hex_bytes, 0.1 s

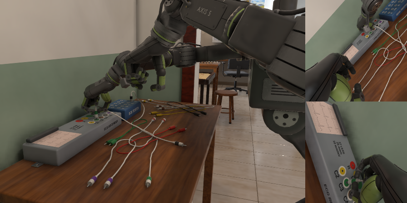R -206 257 897, -13 95 29, -97 -6 -23, 2, tips 18 34 107, 21 56 108, 7 45 63, -10 43 55, -22 42 51. L -15 123 619, 1 100 0, 83 -1 -55, 13, tips 17 -27 106, 17 -67 108, 7 -44 74, -10 -40 66, -21 -39 59. Base. Camera 333, 0 23 97, 100 -1 0

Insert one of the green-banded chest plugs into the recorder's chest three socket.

800800800800800800FFF8058217E68067EB7ED800800800800800800800800800800800800800800800DC5800800800800800800800800800800800800800800800800800800
